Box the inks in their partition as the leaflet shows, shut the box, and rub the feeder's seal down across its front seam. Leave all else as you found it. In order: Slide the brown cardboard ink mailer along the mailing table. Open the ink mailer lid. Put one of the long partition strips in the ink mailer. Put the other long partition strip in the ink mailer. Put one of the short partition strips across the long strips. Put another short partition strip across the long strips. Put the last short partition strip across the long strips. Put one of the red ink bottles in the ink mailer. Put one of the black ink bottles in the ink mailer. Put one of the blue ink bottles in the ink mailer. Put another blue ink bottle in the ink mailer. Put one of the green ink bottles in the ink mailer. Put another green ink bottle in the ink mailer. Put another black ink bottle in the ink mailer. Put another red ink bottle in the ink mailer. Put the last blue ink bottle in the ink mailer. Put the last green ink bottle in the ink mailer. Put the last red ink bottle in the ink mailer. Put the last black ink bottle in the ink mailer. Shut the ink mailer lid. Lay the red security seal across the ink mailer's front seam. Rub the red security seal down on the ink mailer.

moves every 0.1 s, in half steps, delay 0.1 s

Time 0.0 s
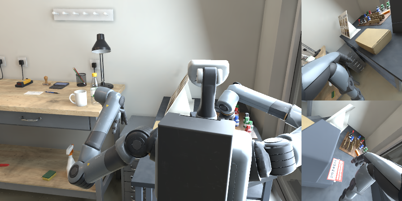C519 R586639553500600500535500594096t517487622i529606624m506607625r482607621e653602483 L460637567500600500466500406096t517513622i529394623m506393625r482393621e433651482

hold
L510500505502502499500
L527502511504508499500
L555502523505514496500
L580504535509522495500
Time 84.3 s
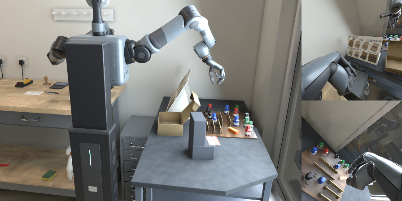C519 R598603656497598479599500487013t517532624i525562624m506562624r487540567e546508598 L451576704514595471427490432000t524456580i523453624m506456575r487460567e347573690

hold
hold
hold
hold
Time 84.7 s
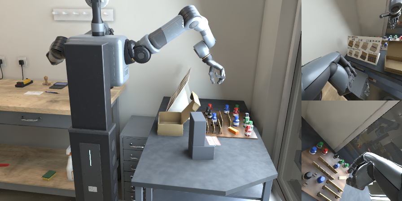C519 R598603654497598480599500487013t517532624i525562624m506562624r487540567e546508597 L451576703514595471427490432000t524456580i523453624m506456575r487460567e347573690

hold
hold
hold
hold
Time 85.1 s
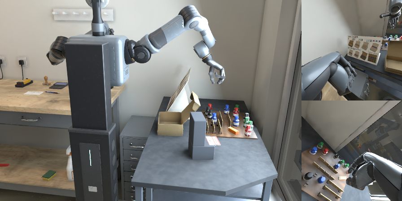C519 R598603654497598480599500487013t517532624i525562624m506562624r487540567e546508597 L451576702514595471427490432000t524456580i523453624m506456575r487460567e347573690

hold
hold
hold
hold
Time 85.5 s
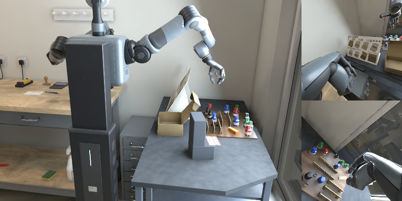C519 R598603654497598480599500487013t517532624i525562624m506562624r487540567e546508597 L451576703514595471427490432000t524456580i523453624m506456575r487460567e347573690

hold
hold
R510516505
R523538511
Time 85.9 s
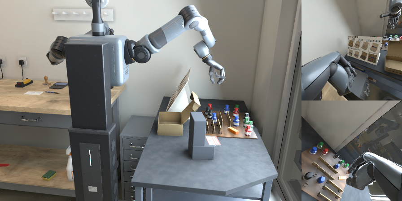C519 R599605655497598480599500487013t517532624i525562624m506562624r487540567e547509598 L451576702514595471427490432000t524456580i523453624m506456575r487460567e347573690

R538566516
R550586522
R560600525
R563606527
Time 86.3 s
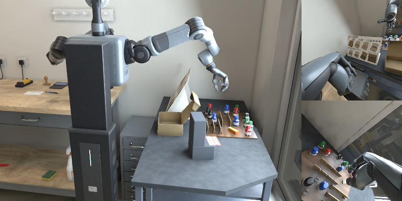C519 R611624660496598479599501487013t517532624i525562624m506562624r487540567e556528601 L451576703514595471427490432000t524456580i523453624m506456575r487460567e347573690

R563608528
R561606527
R556602527501500497500
R551594524
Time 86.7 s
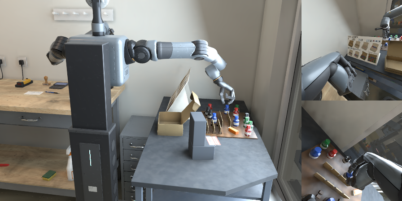C519 R622644665496598479599501486013t517532624i525562624m506562624r487540567e560554609 L451576702514595471427490432000t524456580i523453624m506456575r487460567e347573690

R533574516
R515550507
R505524502
hold
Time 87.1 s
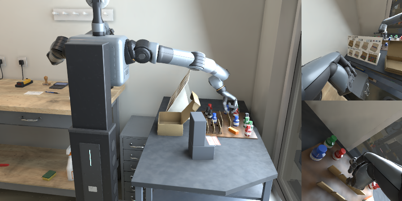C519 R627656667497598480599501486013t517532624i525562624m506562624r487540567e559565616 L451576703514595471427490432000t524456580i523453624m506456575r487460567e347573690

hold
hold
hold
R499512498
R496524495500502500500
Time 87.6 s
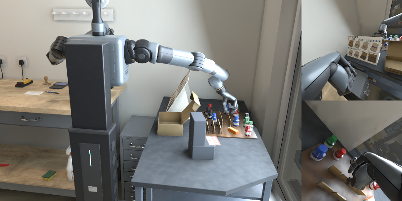C519 R627656667497598480599500487013t517532624i525562624m506562624r487540567e558565616 L451576703514595471427490432000t524456580i523453624m506456575r487460567e347573690

R497530497
R500524500t500504500i500498500m500498500
R498514501t500506500i500496500m500495500
R499504498t500506500
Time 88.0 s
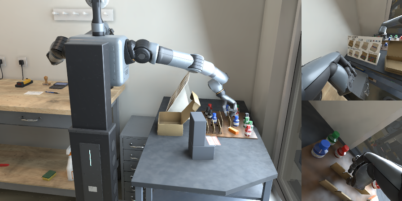C519 R626662667497598480599500486011t517534624i525561624m506561624r487540567e558569618 L451576703514595471427490432000t524456580i523453624m506456575r487460567e347573690

Rt500506500i500496500m500495500
Rt500505500i500496500m500495500
R500500500t500504500i500496500m500495500
Rt500501499m500500499
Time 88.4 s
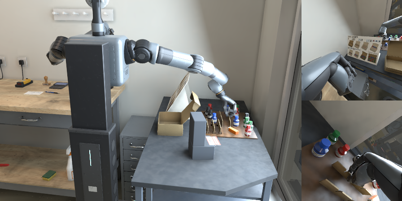C519 R626662666497598480599500486000t517539624i524556625m506555625r487540567e558569618 L451576702514595471427490432000t524456580i523453624m506456575r487460567e347573690

Rt501506498i500499500m500499499r500500499
R500498500t501507498r500500497
R500486500i500499499m500497499
R500470500i500498499r500500497
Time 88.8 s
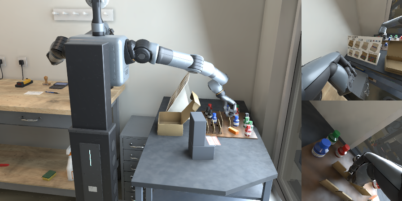C519 R626661667497598480599500486000t517540624i524557625m506556625r487540565e558568617 L451576703514595471427490432000t524456580i523453624m506456575r487460567e347573690

R497442499t500505499i500497499r500500497
R490416497
R475392494
R458376489
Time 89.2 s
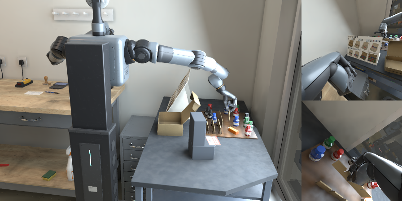C519 R625647666497598480599500486000t517540624i524557625m506555625r487540562e560555610 L451576703514595471427490432000t524456580i523453624m506456575r487460567e347573690

R449368488498498501500
R447370487
R444372486
R440376485499498503500
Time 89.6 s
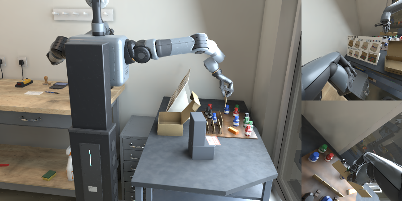C519 R614620664498598480599499487000t517540624i524557625m506555625r487540562e557530602 L451576702514595471427490432000t524456580i523453624m506456575r487460567e347573690

R424384483
R408398480
R391420475499498503500
R377446471e434426464
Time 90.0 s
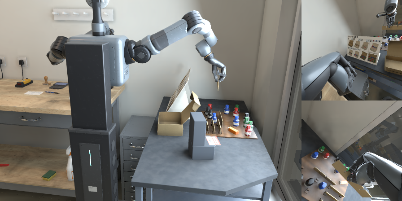C519 R597597660498598479599499488000t517541624i524557625m506555625r487540562e544506597 L451576703514595471427490432000t524456580i523453624m506456575r487460567e347573690

R369476466499498503500e455462452
R367502467501498502500e475490454
R373532471501498502500e491500475
R382558472499498503500e507508502
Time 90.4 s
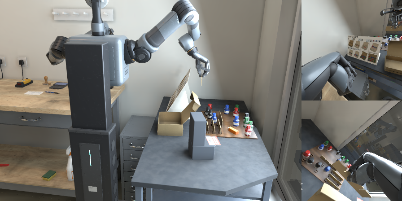C519 R569593653499598480600499490000t517541624i524557625m506555625r487540562e537501588 L451576702514595471427490432000t524456580i523453624m506456575r487460567e347572690

R394582476499498503500
R408602480498498501500
R424614483
R438620486501498502500
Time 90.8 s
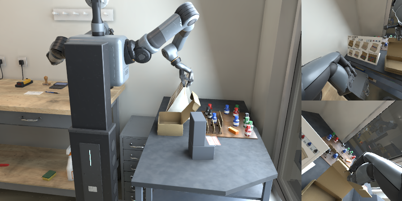C519 R547612648499598479600499492000t517540624i524557625m506555625r487540562e549513597 L451576703514595471427490432000t524456580i523453624m506456575r487460567e347573690

R444618486
R447610487
R461586491
R477558495
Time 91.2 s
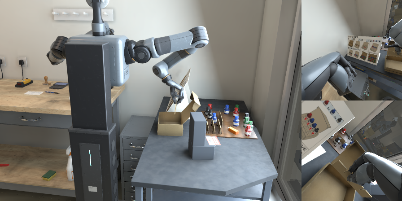C519 R536637645498598479600500493000t517540624i524557625m506555625r487540562e560542604 L452576703514595471427490432000t524456580i523453624m506456575r487460567e347573690

R491528499
R498508501
hold
hold
